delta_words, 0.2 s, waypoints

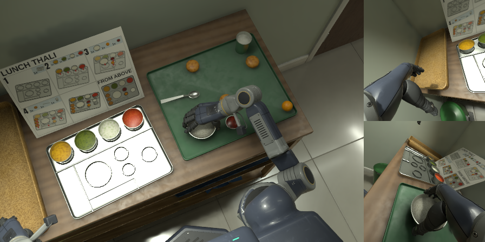R 70 1321 450, -14 98 -11, -99 -15 -6, 96, tips 14 -10 123, 22 101 126, 3 102 126, -14 102 121, -29 100 105. L -446 1169 83, 0 100 0, 80 0 -60, 96, tips 15 12 123, 21 -106 124, 4 -106 125, -13 -107 122, -28 -104 102. Base. Camera 1369, 0 94 34, 100 0 0

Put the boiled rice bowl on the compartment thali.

R left 5 up 20 near 3 tipaway 0 close 14t498523503i497492502m501490501r502493501l501498501 L right 0 B500500500
